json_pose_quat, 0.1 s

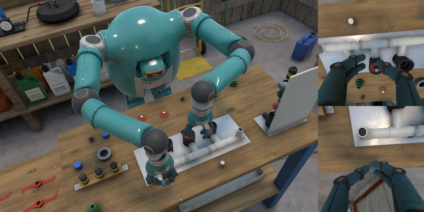R 641 -162 939, 1 1 -100, 0 100 1, 7, tips 0 -12 145, 12 10 147, -12 13 147. L 534 29 956, -3 -1 -100, -12 -99 1, 24, tips 0 21 146, 12 -20 147, -12 -20 147. Base. Camera 1012 -249 1725, -65 19 -73, 37 93 -9
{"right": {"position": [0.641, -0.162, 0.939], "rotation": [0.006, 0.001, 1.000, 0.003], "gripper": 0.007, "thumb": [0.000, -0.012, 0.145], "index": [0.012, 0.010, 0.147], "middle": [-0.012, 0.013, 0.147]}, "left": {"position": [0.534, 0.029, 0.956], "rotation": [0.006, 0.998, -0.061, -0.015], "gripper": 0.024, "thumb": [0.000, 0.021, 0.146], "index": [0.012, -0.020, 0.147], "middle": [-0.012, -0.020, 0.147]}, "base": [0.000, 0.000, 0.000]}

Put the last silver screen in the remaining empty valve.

{"right": {"position": [0.604, -0.145, 0.965], "rotation": [0.003, 0.000, 1.000, 0.003], "gripper": 0.000, "thumb": [0.000, -0.006, 0.143], "index": [0.012, 0.005, 0.145], "middle": [-0.012, 0.005, 0.144]}, "left": {"position": [0.586, 0.046, 0.951], "rotation": [0.010, 0.998, -0.061, -0.010], "thumb": [0.000, 0.022, 0.145]}}
